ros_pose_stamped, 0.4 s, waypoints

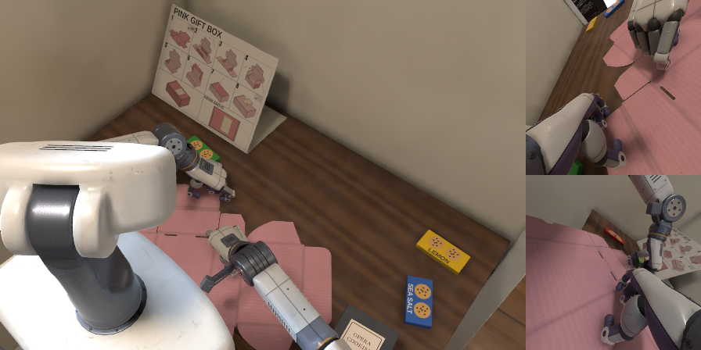R 358 192 766, 5 18 -98, 26 95 19, 31, tips 16 15 108, 16 78 108, 6 44 74, -10 40 66, -21 39 60. L 461 338 760, -7 9 -99, -59 80 11, 30, tips 16 -16 107, 16 -78 107, 6 -44 74, -10 -40 66, -21 -39 60. Base. Camera -14 -301 1866, 45 42 -79, 67 -74 -1
right_pose: {position: {x: 0.3579, y: 0.1918, z: 0.7659}, orientation: {x: 0.131, y: 0.987, z: 0.095, w: 0.011}}
right_gripper: {position: 0.0306}
right_thumb: {thumb_x: 0.0158, thumb_y: 0.0154, thumb_z: 0.1076}
right_index: {index_x: 0.0161, index_y: 0.0784, index_z: 0.1076}
right_middle: {middle_x: 0.0060, middle_y: 0.0436, middle_z: 0.0743}
right_ring: {ring_x: -0.0098, ring_y: 0.0402, ring_z: 0.0661}
right_little: {little_x: -0.0213, little_y: 0.0393, little_z: 0.0597}
left_pose: {position: {x: 0.4610, y: 0.3384, z: 0.7597}, orientation: {x: 0.315, y: -0.947, z: -0.055, w: 0.016}}
left_gripper: {position: 0.0304}
left_thumb: {thumb_x: 0.0161, thumb_y: -0.0156, thumb_z: 0.1072}
left_index: {index_x: 0.0159, index_y: -0.0783, index_z: 0.1072}
left_middle: {middle_x: 0.0060, middle_y: -0.0436, middle_z: 0.0744}
left_ring: {ring_x: -0.0096, ring_y: -0.0401, ring_z: 0.0659}
left_little: {little_x: -0.0212, little_y: -0.0394, little_z: 0.0596}
base: {forward: 0.0000, left: 0.0000, turn_left: 0.000}

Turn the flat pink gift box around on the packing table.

right_pose: {position: {x: 0.3585, y: 0.1886, z: 0.7566}, orientation: {x: 0.132, y: 0.986, z: 0.096, w: 0.011}}
right_gripper: {position: 0.0346}
right_thumb: {thumb_x: 0.0161, thumb_y: 0.0102, thumb_z: 0.1074}
right_index: {index_x: 0.0154, index_y: 0.0786, index_z: 0.1074}
right_middle: {middle_x: 0.0060, middle_y: 0.0429, middle_z: 0.0743}
right_ring: {ring_x: -0.0098, ring_y: 0.0403, ring_z: 0.0654}
right_little: {little_x: -0.0215, little_y: 0.0385, little_z: 0.0597}
left_pose: {position: {x: 0.4418, y: 0.3536, z: 0.7577}, orientation: {x: 0.326, y: -0.943, z: -0.057, w: 0.022}}
left_gripper: {position: 0.0291}
left_thumb: {thumb_x: 0.0160, thumb_y: -0.0150, thumb_z: 0.1070}
left_index: {index_x: 0.0158, index_y: -0.0753, index_z: 0.1070}
left_middle: {middle_x: 0.0060, middle_y: -0.0433, middle_z: 0.0746}
left_ring: {ring_x: -0.0096, ring_y: -0.0400, ring_z: 0.0665}
left_little: {little_x: -0.0211, little_y: -0.0394, little_z: 0.0597}
base: {forward: 0.0000, left: -0.0001, turn_left: 0.000}
